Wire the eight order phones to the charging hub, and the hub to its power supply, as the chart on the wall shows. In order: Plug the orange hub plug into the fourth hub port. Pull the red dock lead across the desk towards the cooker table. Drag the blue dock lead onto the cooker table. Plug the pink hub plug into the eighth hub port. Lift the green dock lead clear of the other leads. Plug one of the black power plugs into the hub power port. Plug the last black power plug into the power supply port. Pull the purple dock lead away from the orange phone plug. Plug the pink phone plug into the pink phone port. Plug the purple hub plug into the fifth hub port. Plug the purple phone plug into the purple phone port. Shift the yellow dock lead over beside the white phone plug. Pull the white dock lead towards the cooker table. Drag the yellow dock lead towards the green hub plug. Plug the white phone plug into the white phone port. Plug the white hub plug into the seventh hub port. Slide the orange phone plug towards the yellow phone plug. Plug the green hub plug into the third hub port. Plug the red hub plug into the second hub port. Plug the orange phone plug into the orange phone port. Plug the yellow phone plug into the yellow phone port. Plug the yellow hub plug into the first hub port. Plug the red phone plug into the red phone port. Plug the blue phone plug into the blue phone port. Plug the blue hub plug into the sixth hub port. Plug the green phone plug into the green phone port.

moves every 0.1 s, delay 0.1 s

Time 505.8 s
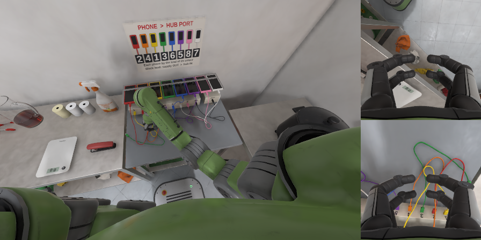C558 R466659336501600500407501462019t518483631i518517630m482518630r482483630e519622285 L360660239500600500446500416021t518518631i518482630m482481630r482519631e436615235

B499514500
hold
hold
hold
hold
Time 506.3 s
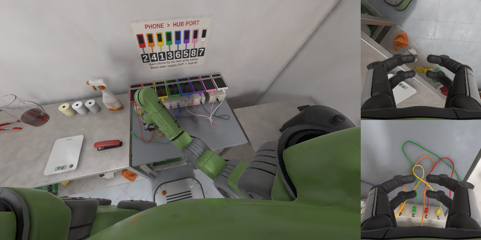C558 R467659336500600500407500462019t518483631i518517630m482518630r482483630e518623285 L360659239500600500446500416021t518518631i518482630m482481630r482519631e435615235

hold
hold
hold
hold
hold
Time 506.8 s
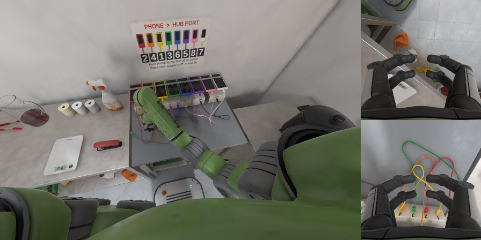C558 R466659336500600500407501462019t518483631i518517630m482518630r482483630e518622285 L360660239500600500446500416021t518518631i518482630m482481630r482519631e435615235

R499500499500499500500
R486502496500494500500
R472505494500488500500e483495503
R464506492500484500500e479492503
R462507492500483501500
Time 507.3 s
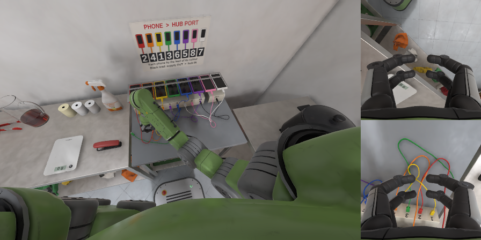C558 R459660335501600500411501454019t518483631i518517630m482518630r482483630e513621286 L359660239500600500446500416021t518518631i518482630m482481630r482519631e434616235

R461507492500482501500
R462506492500482501500
R464508492500483502500
R468511493500484502500
R477518495501489502500
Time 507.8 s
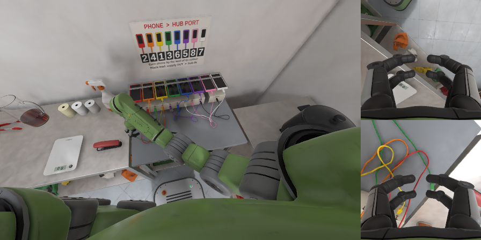C558 R441664331501600499428500430019t518483631i518517630m482518630r482483630e501616288 L360659239500600500446500416021t518518631i518482630m482481630r482519631e435615235

R486522496501495501500
R494516497
R499505499
hold
hold
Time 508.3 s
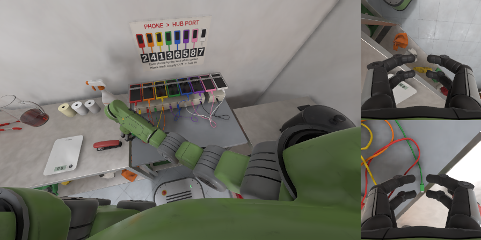C558 R432673330501600500438500421019t518483631i518517630m482518630r482483630e496615288 L360659239500600500446500416021t518518631i518482630m482481630r482519631e435615235

R497513503500498501500
R492525506500496501500
R493528505500497500500
R497524503
R498516501
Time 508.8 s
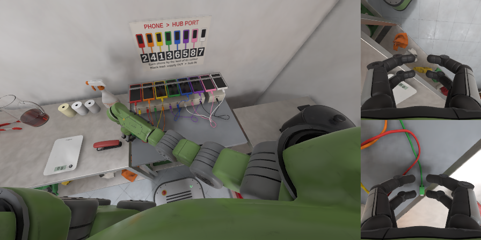C558 R429681332501600499441500419019t518483631i518517630m482518630r482483630e494613290 L360659239500600500446500416021t518518631i518482630m482481630r482519631e435615235

R498508501
hold
Rt500499500
Rt500499500
Rt500503500i500498500m500498500r500502500
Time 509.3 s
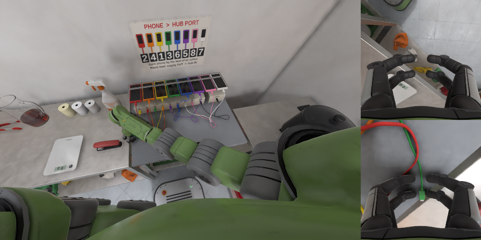C558 R428686332500600500441500419019t518483630i518517630m482518630r482483630e492612291 L360659239500600500446500416021t518518631i518482630m482481630r482519631e435615235

Rt500505500i500496500m500496500r500504500
Ri500496500m500496500
R501500499t500504500i500496500m500496500r500504500
Ri500496500m500496500r500504500
Rt500503500i500496500m500496500r500504500
Rt500503500i500496500m500501500r500499500
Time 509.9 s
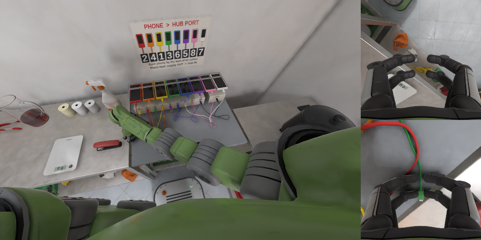C558 R428686332500600500441500419007t518489630i518512630m482513630r482487630e492612291 L360659239500600500446500416021t518518631i518482630m482481630r482519631e435615235

Rt500503500i500496500
Rt500504500i500495500m500501500r500499500
Ri500495500
Rt500504500i500495500
Rt500504500i500495500
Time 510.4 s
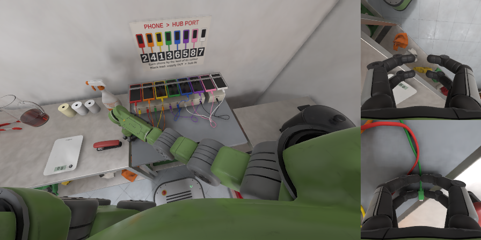C558 R428686332500600500441500419000t518492631i518507631m482514631r482486630e492612291 L360659239500600500446500416021t518518631i518482630m482481630r482519631e435615235

Rt500504497i500493496m500493497r500506497
Rt500513489i500479484m500479487r500521487
Rt500521481i500469470m500469475r500531475
Rt500524478i500467466m500468471r500533471
Ri500467467
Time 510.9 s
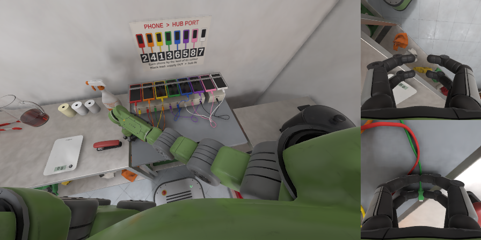C558 R428686332500600500441500419000t518493631i518505630m482511629r482488630e492612291 L360659239500600500446500416021t518518631i518482630m482481630r482519631e435615235

hold
hold
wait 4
R502495497
R503491494500499501500
R507491484500498501500
